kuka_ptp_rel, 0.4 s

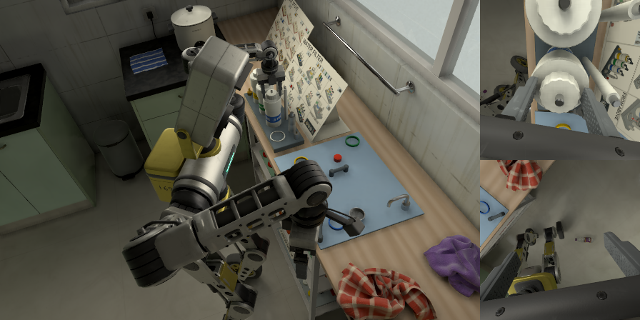R joints -16 138 43 92 -42 102 -147, 368 -270 478, 0 0 -100, 0 -100 0, 110. L joints 81 137 -87 114 -85 85 89, 104 569 194, 0 0 -100, 93 38 0, 58. Torso joints 444. Base. Camera 412 -639 1158, -26 63 -74, 96 26 -12

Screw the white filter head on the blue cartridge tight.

R: PTP_REL {A1 -0.01, A2 -0.09, A3 -0.04, A4 0.18, A5 -0.06, A6 -0.12, A7 0.05}
L: PTP_REL {A1 -1.58, A2 0.20, A3 0.16, A4 0.07, A5 0.71, A6 -1.51, A7 46.13}
SET_torso({t1 0.9})
